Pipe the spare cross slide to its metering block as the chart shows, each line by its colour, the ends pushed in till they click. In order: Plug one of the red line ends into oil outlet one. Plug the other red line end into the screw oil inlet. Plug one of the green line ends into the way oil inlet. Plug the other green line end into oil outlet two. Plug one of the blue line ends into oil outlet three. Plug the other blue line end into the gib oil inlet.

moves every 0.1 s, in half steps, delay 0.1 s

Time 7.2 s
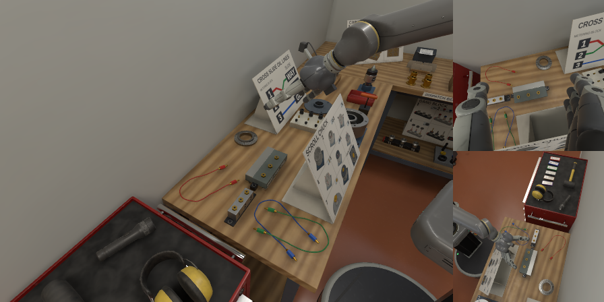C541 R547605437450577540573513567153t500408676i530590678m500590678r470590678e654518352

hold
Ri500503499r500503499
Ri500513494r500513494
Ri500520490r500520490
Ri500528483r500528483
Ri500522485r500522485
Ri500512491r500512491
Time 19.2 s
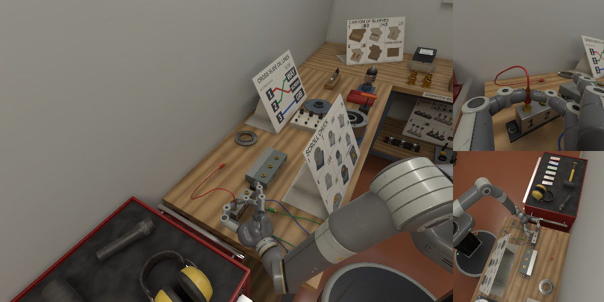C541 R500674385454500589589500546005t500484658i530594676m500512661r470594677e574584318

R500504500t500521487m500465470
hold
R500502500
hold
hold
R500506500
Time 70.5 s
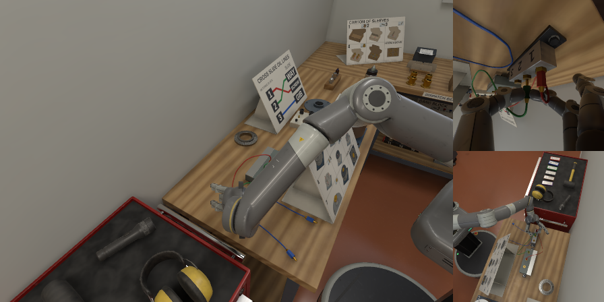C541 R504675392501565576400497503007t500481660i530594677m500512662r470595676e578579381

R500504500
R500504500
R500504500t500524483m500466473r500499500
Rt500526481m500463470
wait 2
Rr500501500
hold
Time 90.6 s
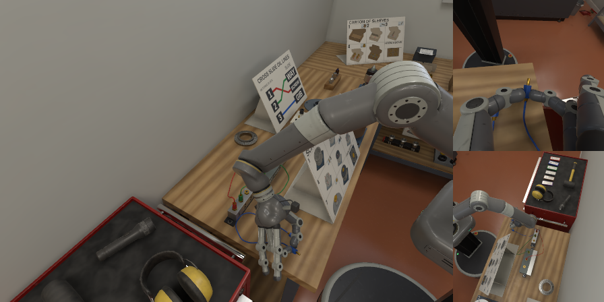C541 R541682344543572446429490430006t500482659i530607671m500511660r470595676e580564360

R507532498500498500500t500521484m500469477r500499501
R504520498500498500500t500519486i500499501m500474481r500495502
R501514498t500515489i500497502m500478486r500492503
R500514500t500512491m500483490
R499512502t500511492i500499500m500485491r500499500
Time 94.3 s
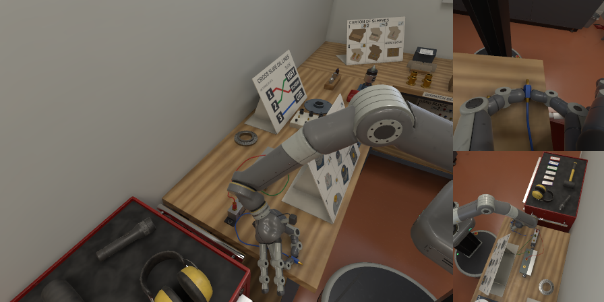C541 R544693343553569451441489420009t500481658i530625657m500513660r470624657e574574360

Rt500511493i500494505m500481487r500494505
Rt500519487i500493506m500470476r500493506
Rt500521486i500492506m500467474r500492506
Rt500523485i500492506m500466473r500492506
R501496498i500492506m500465473r500492506
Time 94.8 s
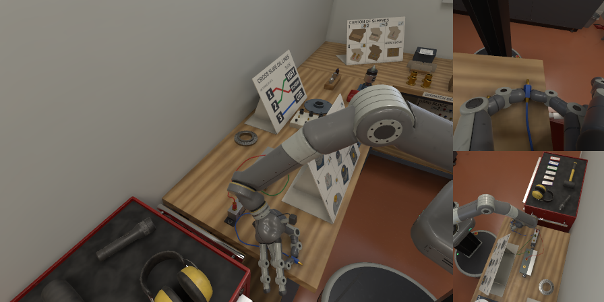C541 R544693343553569451441489420008t500482658i530618662m500513660r470618663e574574360

R501490498i500492505r500492505
R500482500t500522485i500492505m500467475r500492505
R502476501t500519487i500492505m500471479r500492505
R502472501t500516490i500492505m500476484r500492505
R500472500t500513492i500492505m500481488r500492505
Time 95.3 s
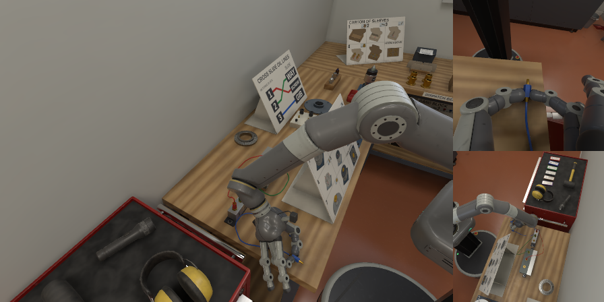C541 R544689342553569451441488420008t500482659i530606670m500513661r470606671e576572360

Rt500512493i500491504m500482489r500491504
R500496500i500492504r500495502
hold
Rr500498501
R502498501
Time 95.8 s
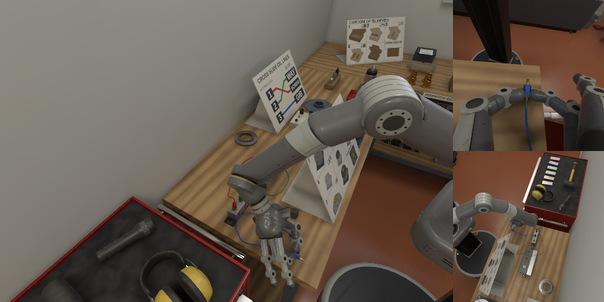C541 R544685342553569451441488420008t500481659i530595676m500512661r470596676e577569360

R497488503500502500500e502494494
R495474506500504503500
R488452511502510504500
R481430520501516506500
R470414524502518507500
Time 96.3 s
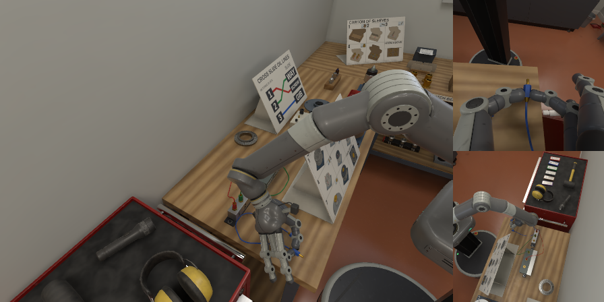C541 R542680344550570449438488423008t500481659i530594677m500512661r470594677e579565360

R464406525505522507500
R456404526508526509500e537450496
R447408527510528510500e533456491
R440416523514532509500t500513492i500501499m500480488r500501499e527466489
R431424524516534508500m500481488e523474488
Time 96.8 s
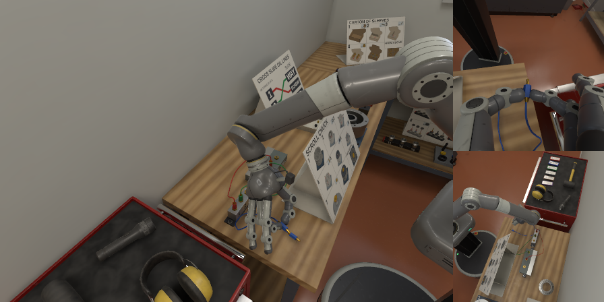C541 R531655351531577445423486438008t500481659i530594677m500512661r470594677e589551361

R423432528518534510500t500514491m500479486e514482486
R418442531521536512500t500516489m500476483e510488482
R413460537524538515500t500518488m500473480e502494478
R413478543529536516500t500520486m500470477
R417502554535530513500t500522484m500467474
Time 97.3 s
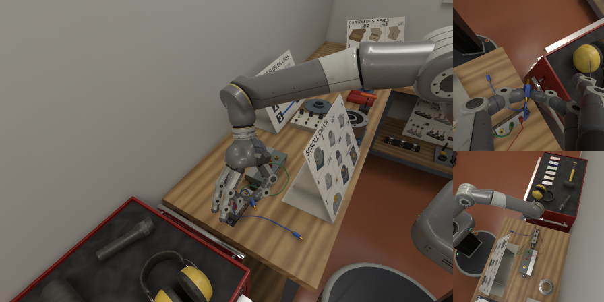C541 R509638359505589454407487465008t500482659i530594676m500512661r470595676e593547356

R427526562541524513500t500523483m500466472
R440544567545520511500
R455554571551518508500
R475556575557518503500
R496554571561522498500e478532420
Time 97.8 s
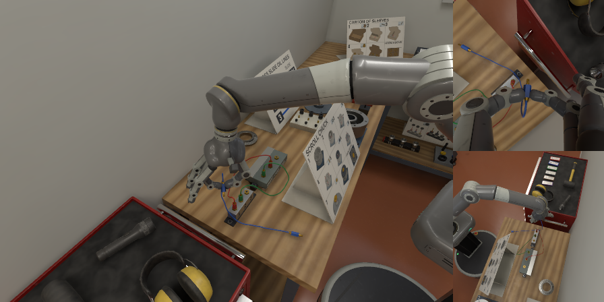C541 R490645378490599492402489482008t500482659i530594676m500512661r470595676e586553348

R519542565562526496500e484534402
R539530557562528496500
R555528550562532496500
R563534543559532494500
R560546531548528492500
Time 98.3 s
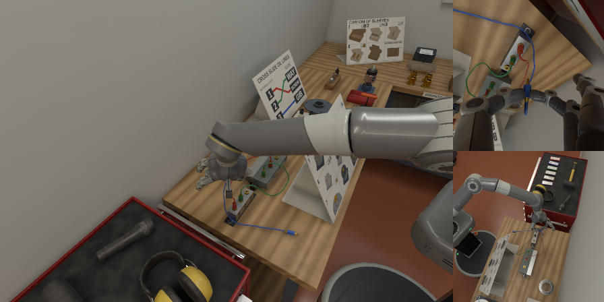C541 R496655396499588547400496505008t500482659i530594676m500512661r470595676e582563324

R554556523534522489500
R541558516522514489500
R528550507510510490500
R519534502505506494500t500522485i500499500m500467475r500499501
R512522502503504497500t500520487i500496502m500470479r500496502
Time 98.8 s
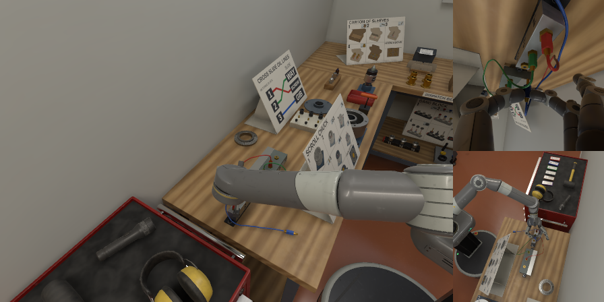C541 R509668402516572568403500523008t500482659i530594676m500512661r470595676e578580311

Rt500517489i500492503m500474483r500492503
Rt500514492i500494503m500479487r500494502
R502500501i500499500m500480488r500499500
Rt500513492i500504499r500503499
Ri500505498r500504498
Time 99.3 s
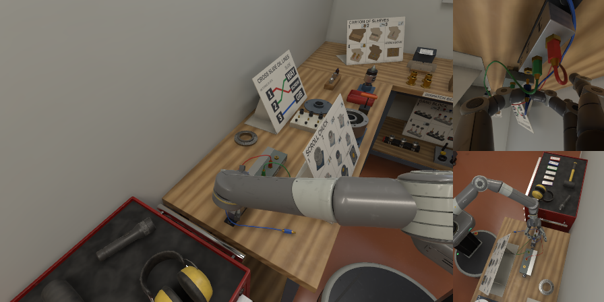C541 R510671402518571568403501525008t500482659i530588679m500512661r470588679e577582311

hold
R500502500i500502499r500503499
R500508500503500500500
R500514497506502499500
R500514497
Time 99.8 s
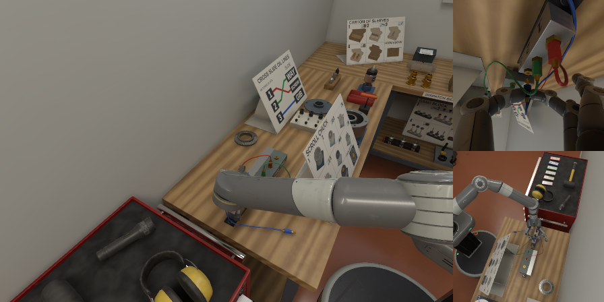C541 R510672402518570569403501525008t500482659i530593677m500512662r470594677e577583311

R500510500
R500508500
R500506500
R500506500
hold
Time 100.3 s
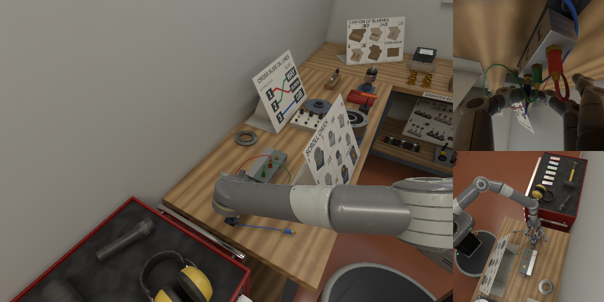C541 R510675401519569570403501526008t500482659i530593677m500512662r470594677e576586310

R502504501
R500504500
hold
hold
R500504500i500501499
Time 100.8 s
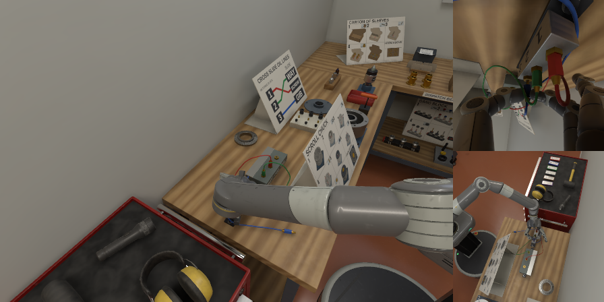C541 R510676402519569570403501526008t500482659i530593677m500513662r470594677e576586310

R500508500t500514492m500478486r500501500
R500512500t500517490m500475483
R501514498t500519488i500501500m500472480
R500514500t500521487m500469477
R500514500500500500500t500523485m500466474
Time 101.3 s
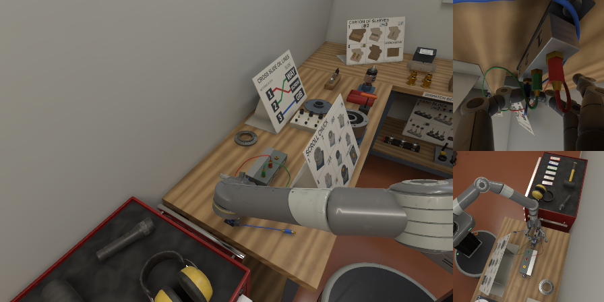C541 R510677402519569570403501525008t500482659i530594676m500513661r470595676e575587310

R500518500t500525483m500464471
R500520500
R500516500
hold
hold
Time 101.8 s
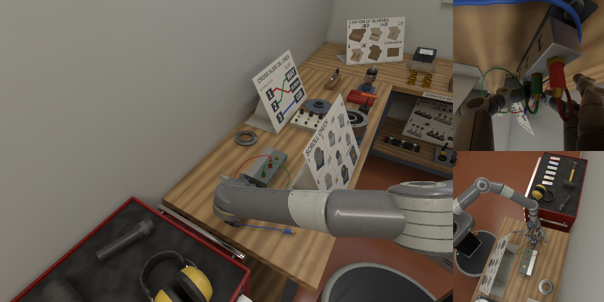C541 R510678402519569570403501525008t500482659i530595676m500513661r470595676e575588310

R500510500t500522485i500503499m500467474r500502498
R500508500t500512492i500514492m500482487r500514492
Rt500499498i500524486m500501496r500517491
R500506500t500495499i500521486m500508499r500522486
R498496496t500494499i500516489m500510499r500518487
R498480493t500496500i500506495m500507501r500513490
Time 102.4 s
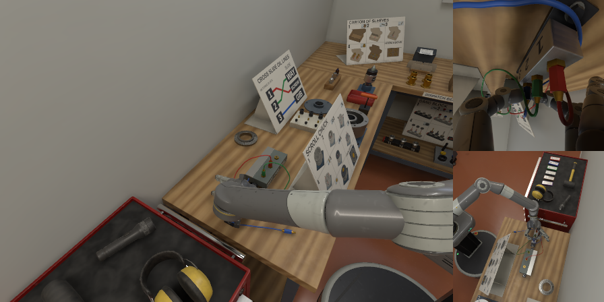C541 R510679401519569570403501526013t500480658i530618663m500516659r470615665e575589310

R498462490t500494500i500508492m500506500e509486489
R497448487t500495500i500505496m500503500
R495436483t500495500i500504497
R495428483t500498500
R497428485493498499500t500501500i500501499
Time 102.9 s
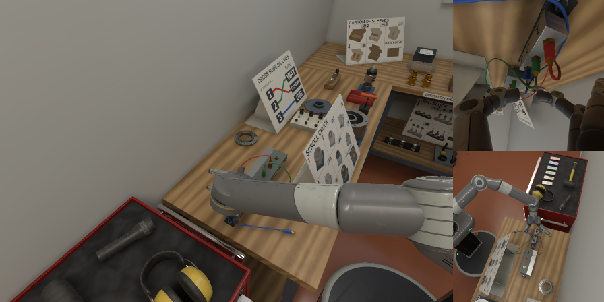C541 R509666398519569570403501525028t500473657i530624657m500524660r470624657e578583308

R500432484480494499500
R504438485466488498500
R507446485451482496500
R512466479444474493500i500502498
R517484475444466490500
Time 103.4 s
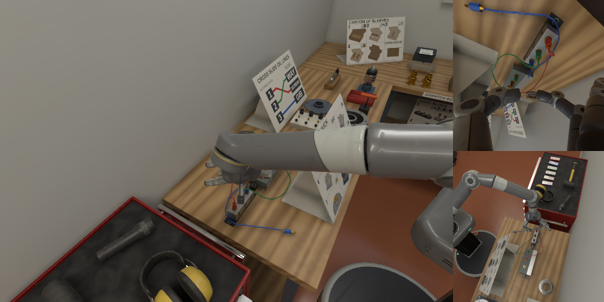C541 R510650393513587548401509512027t500474657i530623659m500524660r470624657e585562317

R524502468446460490500
R532518464450458488500e519464565
R540530463453456485500e510480554
R546536460457454483500
R553538458460454480500
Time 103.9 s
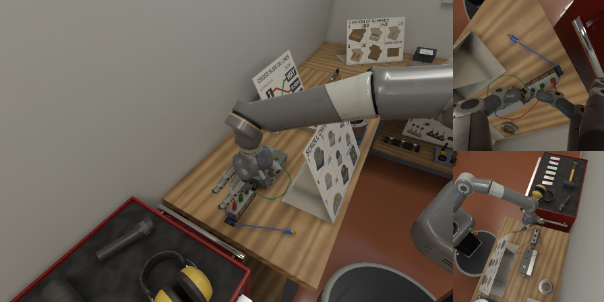C541 R518653382514599509407516466027t500474657i530623659m500524660r470624658e592548336

R557538459461454478500
R554540462462454474500
R549542468463454470500
R537548476463454470500
R527554483464454471500
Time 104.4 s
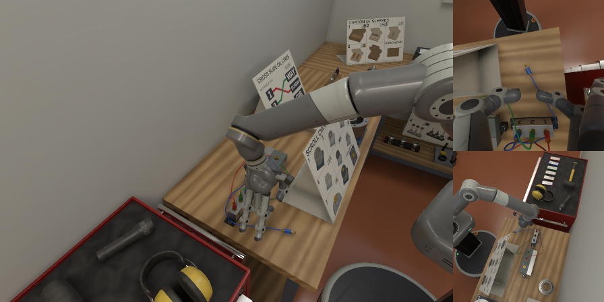C541 R533663371538592486437514424027t500474657i530623659m500524660r470624658e588551348

R517560488463454472500
R512562492463458475500
R509560495468464479500e453594526
R509554495471472484500e464582519
R509542495480482489500
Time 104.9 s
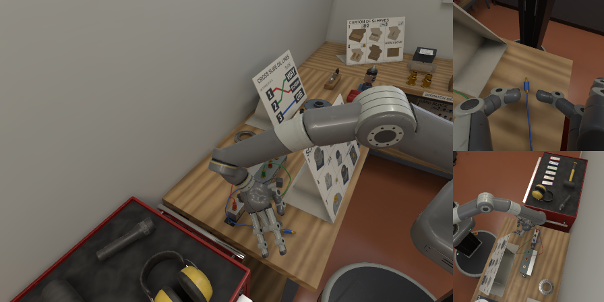C541 R537679368564574478473495404027t500474657i530623659m500524660r470624658e574574358

R508528499491492495500
R507514501
R504504498500500500500
hold
hold
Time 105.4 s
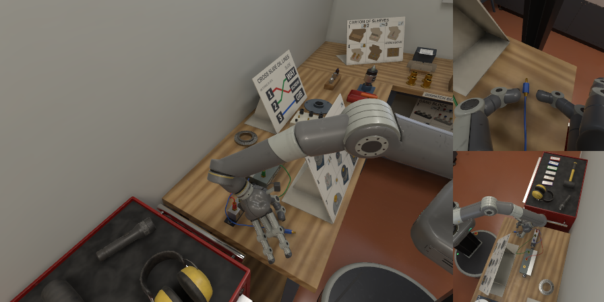C541 R539684368568570477479489403027t500474657i530623659m500524660r470624658e571582360

R507508498
R514518496
R517526495
R517526495
R513524497
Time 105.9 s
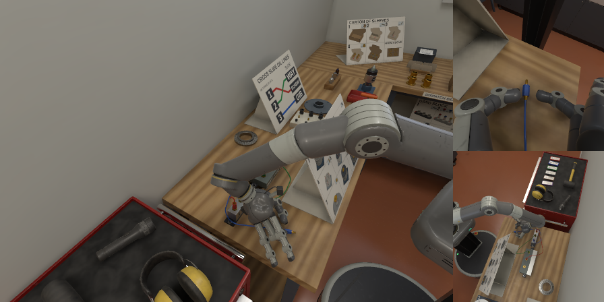C541 R542688367568570477479489403027t500474657i530623659m500524660r470624658e571582359

R507520498500502503500
R503514500
R502508501
R500506500
R500504500
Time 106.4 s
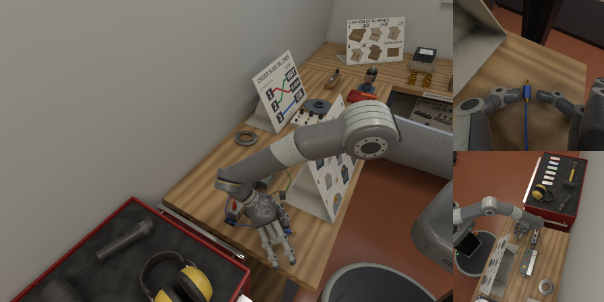C541 R543693367567571477478489403027t500474657i530623659m500524660r470624658e571583360

Rt500504501i500502498m500496501
Rm500495500
Rt500504501m500495500
Rt500503501m500495500
Rt500503500m500495500
Rt500503500m500495500
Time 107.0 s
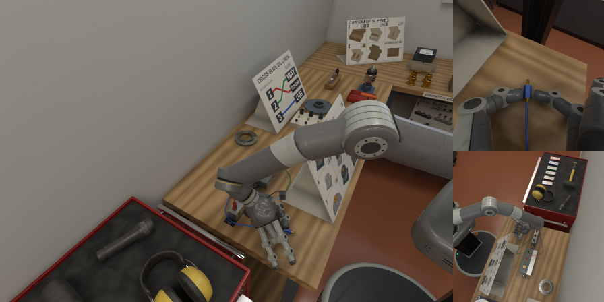C541 R543693367567571477478490403017t500478658i530622660m500518660r470624658e571583360

Rt500504500m500495500
Rt500504500m500495500
Rt500504500m500495500
Rt500503498i500502498m500494496
Rt500511493i500499500m500481487r500497503
Rt500518487i500496503m500470476r500493506
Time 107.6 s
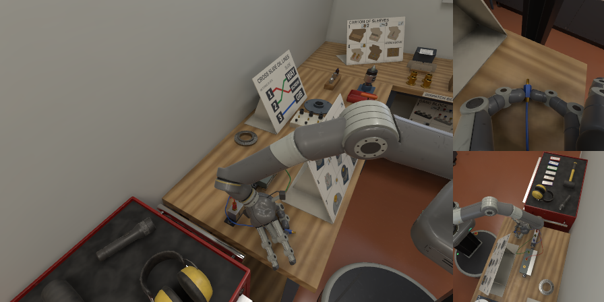C541 R543693367567571477478490403009t500481658i530622660m500513661r470624658e571583360

Rt500521486i500493505m500467473r500490508
R501496498t500522485i500494504m500465472
R502490501t500523485i500496503
R503482503r500492506
R502476501i500501499r500492506
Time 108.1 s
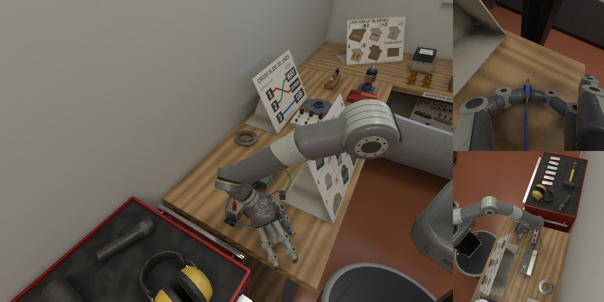C541 R543692366567571477478489403008t500482658i530607671m500513661r470619662e571582360

R500474500t500521485m500467474r500492505
R500474500t500518488i500498501m500471479r500492505
R500482500t500515490i500498501m500475483r500492505
Rt500512493m500480488r500492505
Rt500511493i500504498m500481488r500492505
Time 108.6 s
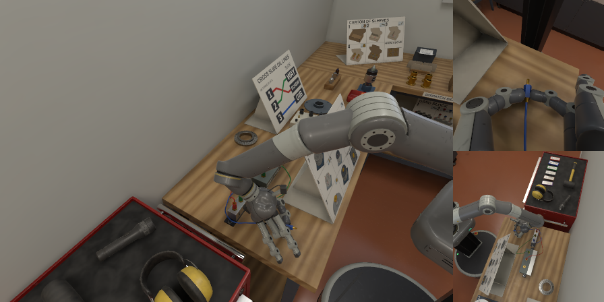C541 R543685367567571477478489403008t500482658i530602674m500513661r470606671e573578360

Ri500507496r500493503
hold
R496492502503500503500
R489478504508500509500i500503498r500497501e511470483
R481458505515500520500e524440471
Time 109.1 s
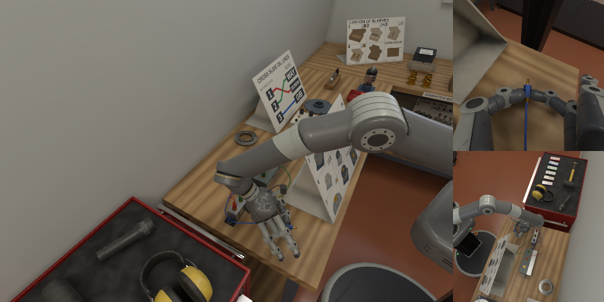C541 R543685367566571478478490403008t500482658i530606672m500513661r470597675e573577359

R469440506522502530500t500512493m500480487r500498501e537418463
R460426508528502538500t500514491m500476484
R451420512533498542500t500517489m500473481
R446420510535496546500t500519488m500470478
R441424512536494547500t500521486m500468475
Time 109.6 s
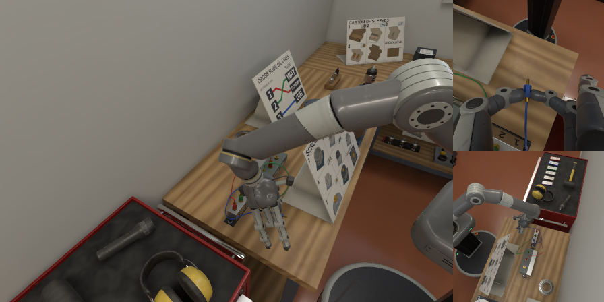C541 R533669369542590496478505403008t500482658i530606672m500513661r470594676e585555349

R438430516537490546500t500523484m500465471
R435436519539486544500
R434442527539484544500m500465472
R434444534537482543500
R436450543533482542500e533480463
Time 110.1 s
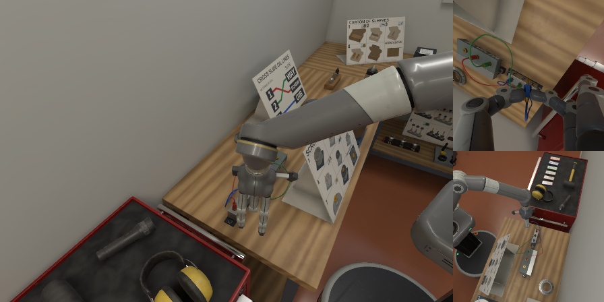C541 R514650375499595531480530407008t500482659i530605672m500513661r470594677e601539337

R439456553531480541500e527486467
R447462562529476537500
R455468571526476531500
R465474577520474526500
R476482581518472522500
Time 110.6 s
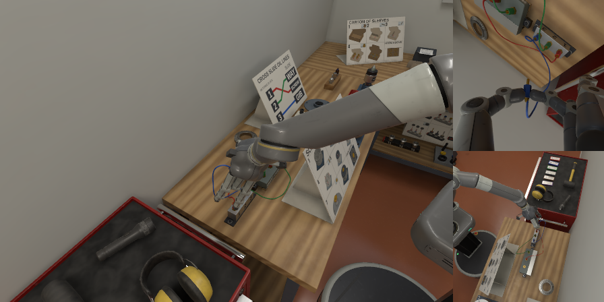C541 R498638391460577550483548414008t500482659i530605672m500513661r470594677e607536331

R489488584513470519500
R501492584511466514500
R516496588511464509500
R529502588506464505500e506490572
R537508582503464503500
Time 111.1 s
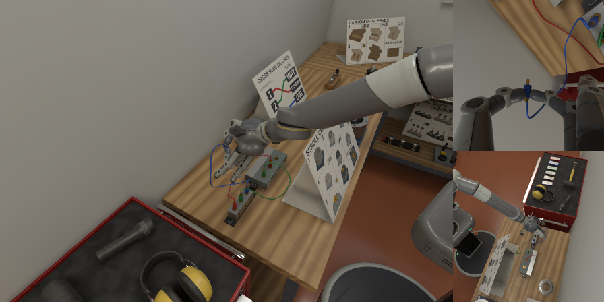C541 R495634413435563543500556417008t500482659i530605672m500513661r470594677e608534338

R542512575503464500500
R549516573500464497500
R554520570494466495500
R561524565489466491500e495516573
R566530559484466487500e486524568
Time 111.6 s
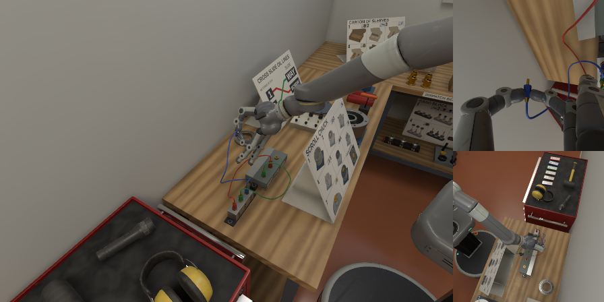C541 R506637432425563520527556422008t500482659i530605672m500513661r470594677e611533360

R568538550480468481500
R568544543475470477500
R569550536473470476500
R566556530473470476500
R562564525471468479500
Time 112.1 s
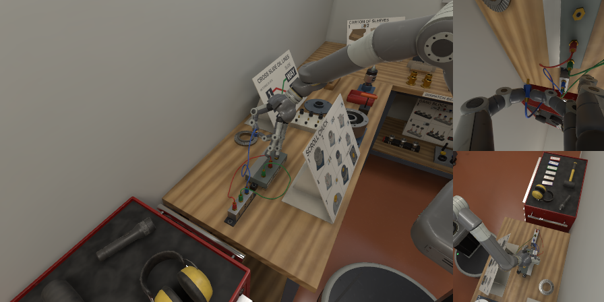C541 R525647443436576484558533425008t500482659i530605672m500513661r470594677e606542379

R559570522471466482500
R556570520473466489500
R547564515477468494500
R538552510480474499500t500521486m500468475
R529540508484480500500t500518488i500501499m500471479r500498501
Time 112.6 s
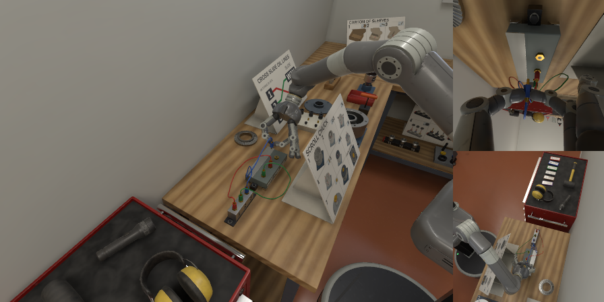C541 R541665447458575448582506443008t500482659i530605672m500513661r470594677e603563404

R519528505490488500500t500515490i500499501m500476483r500494502
R512516502493494499500t500511493m500481488r500495502
R506506499i500502498r500499500
Ri500503498r500502499
R500500500i500501499r500504499
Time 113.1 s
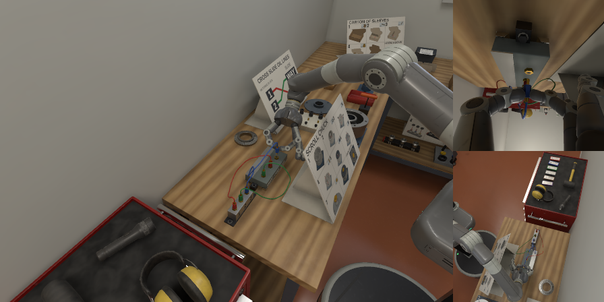C541 R546671448465570437587501451008t500482659i530604673m500512661r470590678e605574413

Ri500498501r500503499
hold
hold
R502504501496498505500i500497501r500501499
R502508501492498509500
R503510503495498506500i500497501
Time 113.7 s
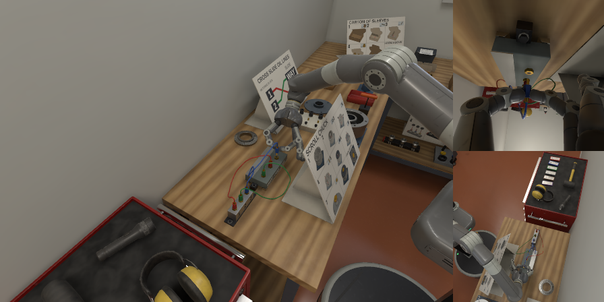C541 R546672448464568436588502452008t500482659i530601674m500512661r470594677e605574414

R500508500i500496502
R500508497
R501508498i500496502
R502508501
R500506500
